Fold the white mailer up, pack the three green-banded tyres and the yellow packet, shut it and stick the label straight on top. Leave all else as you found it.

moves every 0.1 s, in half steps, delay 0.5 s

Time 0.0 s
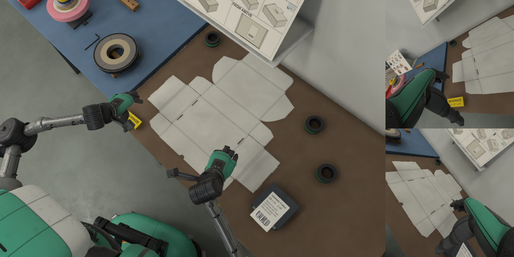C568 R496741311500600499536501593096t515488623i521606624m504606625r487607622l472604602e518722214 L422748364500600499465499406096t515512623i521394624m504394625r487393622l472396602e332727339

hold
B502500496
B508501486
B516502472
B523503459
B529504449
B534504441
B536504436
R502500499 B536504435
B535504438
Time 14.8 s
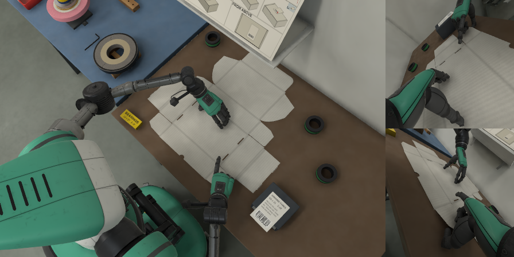C568 R495797312503599517517483597056t517521606i526640600m506544574r490540566l479539560e484764197 L489793379502600500425502566096t515512623i521394624m504394626r487393622l472396602e392743379

R474496523517514494500
R476492522517514494500 Lm497498501
R476488522517512494500
R483482518516510495500 Lt501500500
R492472514511510495500
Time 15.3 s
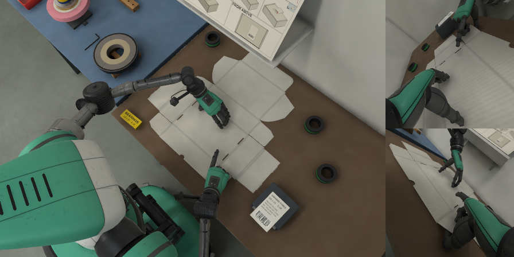C568 R491796319507597524526475593057t515520607i526640600m506544574r490540566l479539560e477772202 L489794379502600500425502566096t515512623i521394624m504394625r487393622l472396602e392743379

R503462517506510499500 Lm501501502
R514458519498510501500 Lm501502502
R525454529491512505500 Lm502503502
R535456542488516507500 Lt503498501
R544464557490512506500 Lm503503502
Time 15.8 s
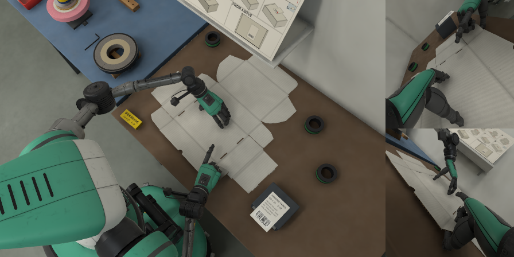C568 R486793324515592537534460585058t514519607i526640600m506544574r490540566l479539560e462777203 L489794379502600500425502566096t514513623i521394624m501391625r487393622l472396602e392743379

R549474569491504505500 Lm503504502
R551492569 Lt503498501m504504502
R548508564 Lm504505502
R541526548 Lm505505502
R533532531500502500500
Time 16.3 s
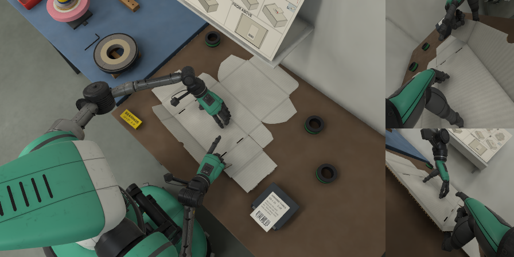C568 R492782330516594530544466583060t514517608i526640600m506544574r490540566l479539560e462782218 L490793379502600501424501565096t514513622i521394624m500391625r487393622l472396602e392743379

R522536521 Lm506506502
R517534516 Lt500499500m506506503
R510522508 Lm507507503
hold
Lm507508502
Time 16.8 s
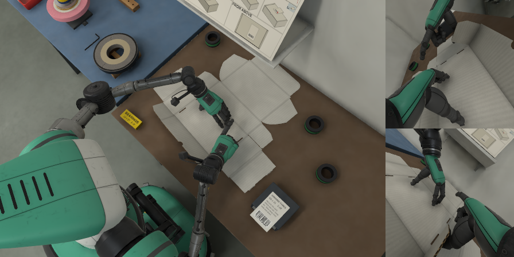C568 R503784345515595527545469584056t516521607i526640600m506544574r490540566l479539560e471783237 L490794379502600500424502565096t516512623i521394624m501391625r487393622l472396602e392743379

Lt499499500
Lm507509502
hold
hold
Lm505509503
Lt499498500
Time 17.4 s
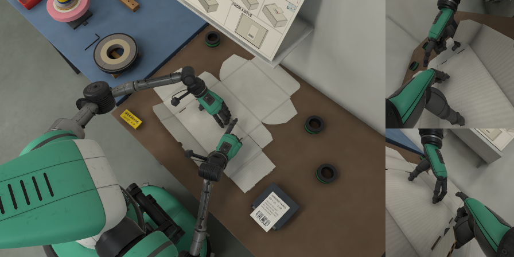C568 R506789348515595527545469584056t516521607i526640600m506544574r490540566l479539560e471783238 L490794380502600500424502565096t516512623i521394624m504392625r487393622l472396602e392743379

Lm505510503
Lt499497500
Lt500497501
Lt500497501m505510502
Lm505511502
Lt501498501
hold
Lt501498500
Lt501499500
hold
Lt501498500m504511502
hold
Lm503511503
hold
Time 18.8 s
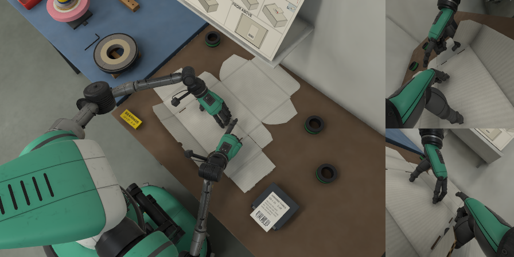C568 R506789348515595527545469584056t516521607i526640600m506544574r490540566l479539560e471783238 L490794379502600500424502565096t515509623i521394624m505393625r487393622l472396602e392743379

Lt501499501
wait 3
Lm502510502
hold
Lt501501499
hold
Lt501500500
hold
Lt500499501
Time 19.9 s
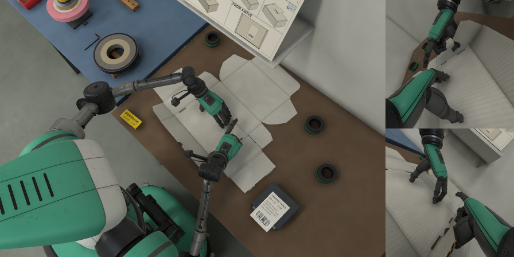C568 R506789348515595527545469584056t516521607i526640600m506544574r490540566l479539560e471783238 L490794379502600500424502565096t516507624i521394624m505394625r487393622l472396602e392743379

Lm503509502
Lt500499500
hold
Lt500500499
hold
Lm502509503
Lt500499501
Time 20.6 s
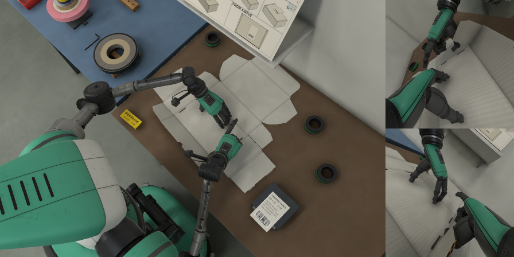C568 R506789348515595527545469584056t516521607i526640600m506544574r490540566l479539560e471783238 L490794379502600500424502565096t516508624i521394624m504394625r487393622l472396602e392743379

hold
hold
hold
hold
hold
Lt500501499m503509502
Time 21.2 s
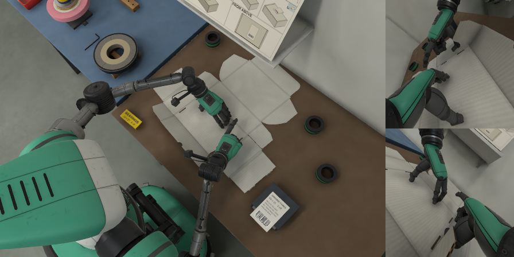C568 R506789348515595527545469584056t516521607i526640600m506544574r490540566l479539560e471783238 L490794379502600500424502565096t516508623i521394624m504394625r487393622l472396602e392743379

hold
hold
Lt500499500
Lm503508502
hold
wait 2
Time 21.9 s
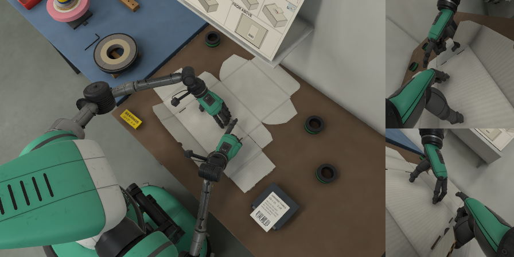C568 R506789348515595527545469584056t516521607i526640600m506544574r490540566l479539560e471783238 L490794379502600500424502565096t516508623i521394624m504394625r487393622l472396602e392743379

hold
hold
Lt499499501
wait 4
Lt500500499
hold
hold
Lt500499500
hold
hold
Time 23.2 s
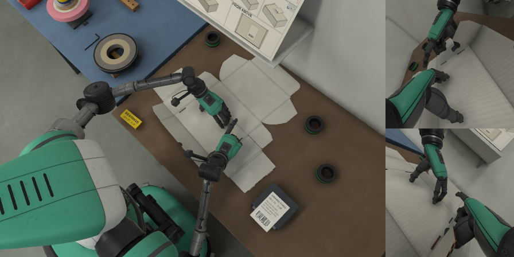C568 R506789348515595527545469584056t516521607i526640600m506544574r490540566l479539560e471783238 L490794379502600500424501565096t516507624i521394624m504394625r487393622l472396602e392743379

hold
Lt500499501
hold
hold
hold
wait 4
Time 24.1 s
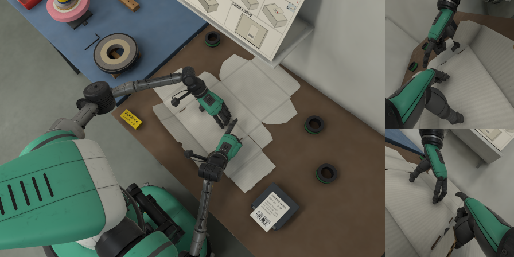C568 R506789348515595527545469584056t516521607i526640600m506544574r490540566l479539560e471783238 L490794379502600500424501565096t516507624i521394624m504394625r487393622l472396602e392743379

Lt500500499
Lt500501499
Lt499500500
Lt500499501
hold
Lt500499500
Lm503508503
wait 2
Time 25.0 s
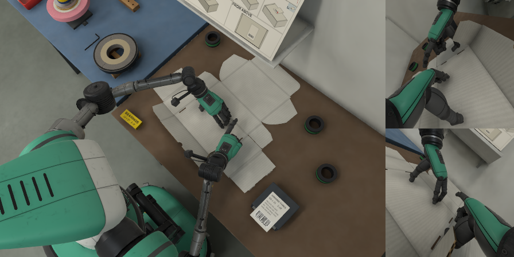C568 R506789348515595527545469584056t516521607i526640600m506544574r490540566l479539560e471783238 L490794379502600500424502565096t516508623i521394624m504394625r487393622l472396602e392743379

Lm503508502
R501502502
hold
hold
hold
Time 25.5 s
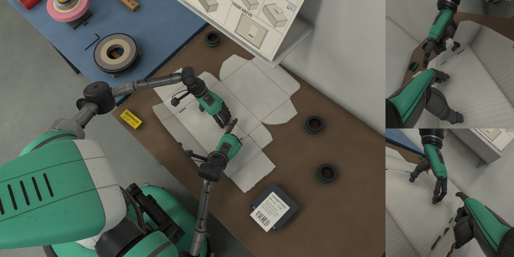C568 R506789348515595527545469584056t516521607i526640600m506544574r490540566l479539560e471783238 L490793379502600500424502565096t516507623i521394624m504393626r487393622l472396602e392743379

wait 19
Lt501499500
hold
R517494497
R539480488
R549462477
R543446471
R531434467498498501500 Lm502508502
R518426464497496502500
R503442463489488502500
R494468464482480504500 Lt500499501
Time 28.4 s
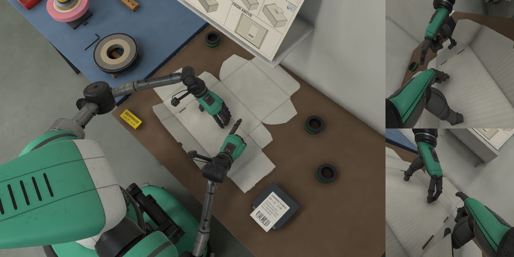C568 R511787346515595527545469584056t516521607i526640600m506544574r490540566l479539560e473783238 L490794379502600500424502565096t516508623i521394624m504393625r487393622l472396602e392743379

R489488467477476505500
R486498469474474504500
R486502469473472505500
R485502467472472508500
R485502467474472507500
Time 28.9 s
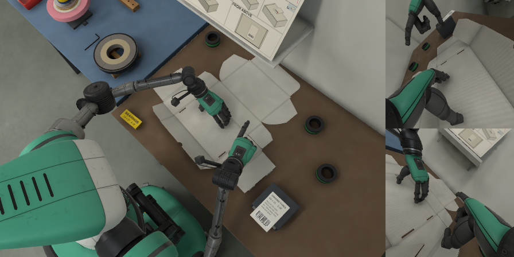C568 R516770336513596523540474588056t516521607i526640600m506544574r490540566l479539560e483779237 L490794379502600500424502565096t516508623i521394624m504393625r487393622l472396602e392743379

R484502470474472507500
R484502470473472505500e534474503 Lt500500499
R484502470473472505500e548462490 Lt500501499
R483502468474472507500e552454482
R483502468474472507500e551450483
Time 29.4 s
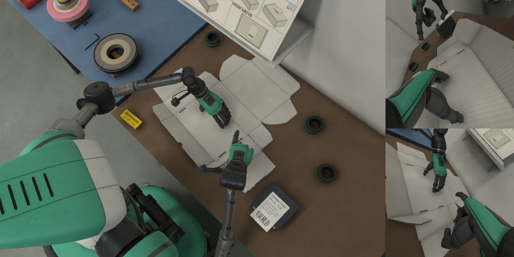C568 R511770325505600500515499599056t516521607i526640600m506544574r490540566l479539560e494773237 L490794379502600500424501565096t516507624i521394624m504394625r487393622l472396602e392743379

R489502478482480504500e537462487
R495502491492492502500
hold
R501500502
hold
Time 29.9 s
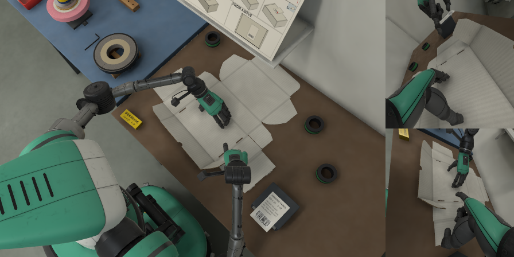C568 R506770315505597476488524596056t516521607i526640600m506544574r490540566l479539560e506763234 L490794379502600500424502565096t516508623i521394624m504394625r487393622l472396602e392743379

Lm503507503
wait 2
Lt500502501
Lt500503500
Lt500503500
Lt500502499
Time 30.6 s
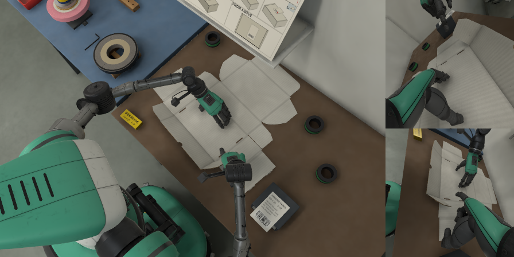C568 R506770313505596473484527595056t516521607i526640600m506544574r490540566l479539560e508761234 L490794379502600500424502565096t516508623i521394624m504394625r487393622l472396602e392743379

Lt500502499
R502506499 Lm503508502
R501530483e503490458
R500556465e499486426
R506558452 Lt500500501
R513548448
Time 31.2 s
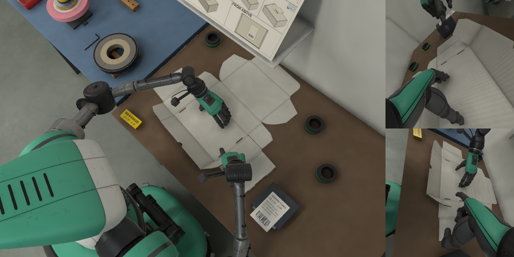C568 R506770313504596473485527595056t516521607i526640600m506544574r490540566l479539560e508761234 L490794379502600500424502565096t515511623i521394624m504393626r487393622l472396602e392743379

R511540453
R505536462 Lm502507502
R502532473i500500501 Lt499500500
R497528480i500497504
R496524486
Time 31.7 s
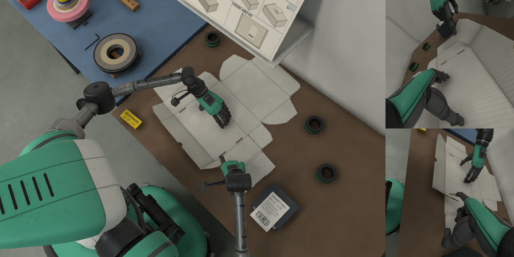C568 R506779307505596473484527595056t516521607i526640600m506544574r490540566l479539560e507759221 L490794379503600500424502565096t515512623i521394624m504394625r487393622l472396602e392743379

R495520489
R499512494i500499501 Lt500501499
R504500502i500501498
R517462520i501504495
R525430537i500503497
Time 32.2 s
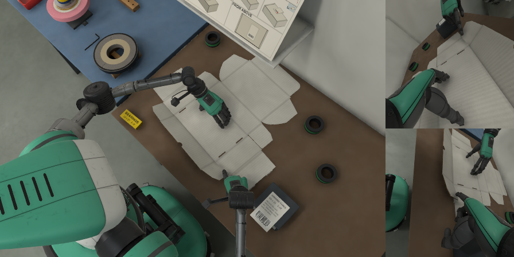C568 R507788297504596473484527595056t516521607i526641600m506544574r490540566l479539560e503757208 L490794379502600500424502565096t515512623i521394624m504394625r487393622l472396602e392743379

R501436544505510501500i500501499 Lt500500501
R467462546513520502500
R441482545519528500500
R431494544521530499500
R432502546520532497500
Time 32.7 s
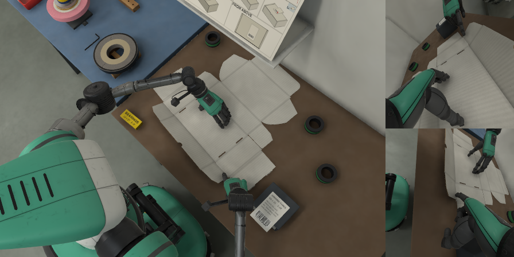C568 R508788297504596473484527595056t516521607i526640601m506544574r490540566l479539560e503756208 L490794379502600500424502565096t515512622i521394624m504394625r487393622l472396602e392743379

R436506548520532497500
R441510550520532497500e460544531
R445516548518532496500
R446516549517534494500
R449518547519534493500e445544536
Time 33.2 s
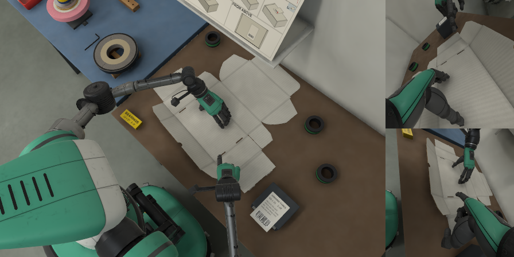C568 R496778310500599486505514599056t516521607i526640600m506544574r490540566l479539560e502763218 L490794379502600500424502565096t515512623i521394624m504394625r487393622l472396602e392743379

R458522539523530491500e441538515
R467528527525524487500
R478534518526522484500
R486536511526518484500
R492524507517510490500
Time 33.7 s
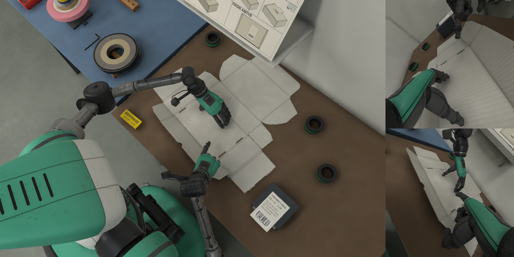C568 R482781322501600502533498594056t516521607i526640600m506544574r490540566l479539560e493772226 L490794379502600500424502565096t515512623i521394624m504394625r487393622l472396602e392743379

hold
Lt500499500
R503502501
R504504502502500499500
R515510510509502492500 L493526500m503508503
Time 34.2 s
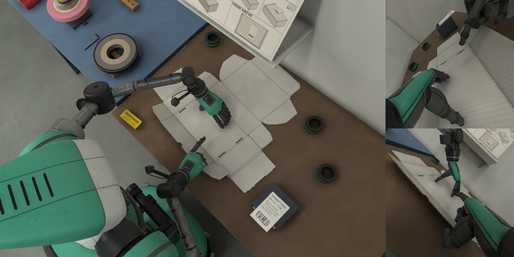C568 R474788330515596523552473581056t516521607i526641600m506544574r490540566l479539560e480779223 L490794379502600500424502565096t515512623i521394624m504394625r487393622l472396602e392743379

R525514518516504488500 L493528500t501498500
R529498520514502492500
R529478520505502497500
R531464521497502502500 Lt500497500
R537460522491502505500
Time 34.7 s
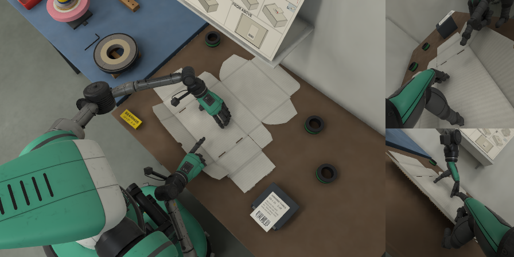C568 R473789330517595526552469579056t516521607i526641600m506544574r490540566l479539560e479779222 L490794379502600500424502565096t515512623i521394624m504393625r487393622l472396602e392743379

R546462526489502509500 Lm502508502
R556470531489504509500 L493528497t500498501
R560480536494504506500e527490549 Lm502509502
R560492536497502502500
R557506536498502501500
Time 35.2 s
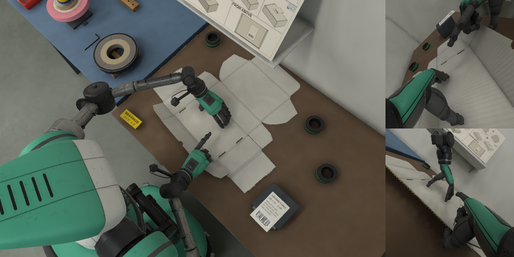C568 R480786335523592533552460575057t517520607i526641600m506544574r490540566l479539560e481778224 L490794379503600500424502565096t516510623i521394624m504393625r487393622l472396602e392743379

R550518533
R545532531 Lt500501500m504509503
R543546528 Lt500503500
R533544524 Lt500504500m504507502
R520538514
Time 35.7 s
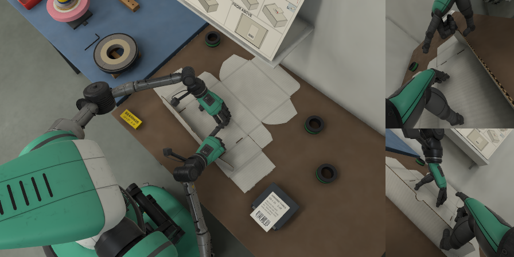C568 R493780343518595525556469577059t518518607i526641600m506544574r490540566l479539560e487777236 L490794379503600500424502565096t515509623i521394624m503393625r487393622l472396602e392743379

R511526507
Lm502505503
Lt500501500m502505503
hold
R509520504
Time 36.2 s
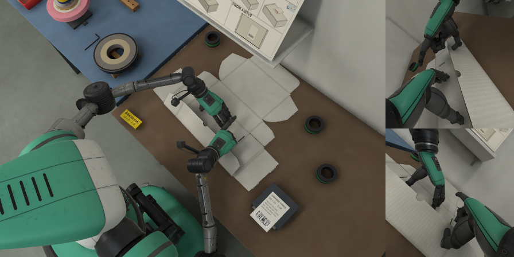C568 R502786350518595525557469576057t517520606i526641600m506544574r490540566l479539560e488776240 L490794379503600500424502565096t516511623i521394624m506396625r487393622l472396602e392743379

R508514502498500501500 Lt500499500m502504502
R504486495488494507500 Lt500499500
R496454486477490516500
R482438478472492519500
R471440475470496520500 Lm501503501
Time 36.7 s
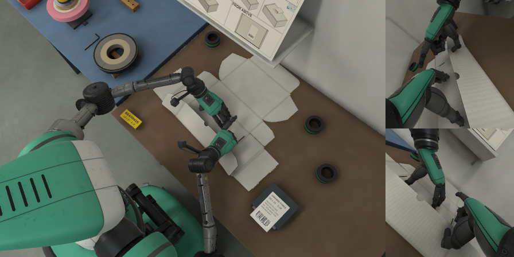C568 R503787351518595525557469576057t517521606i526641600m506544574r490540566l479539560e488776240 L490793379503600500424502565096t515513623i521394624m504395626r487393622l472396602e392743379

R466452474469498521500e517476560 Lm500503501
R468462475470498520500 L491526496m500502501
R483478480481496514500 L479510480505504511500e488490507
R497492488490494506500 L464494464505506511500t501500500
R504496491495492503500 L452490445505508509500m502503502
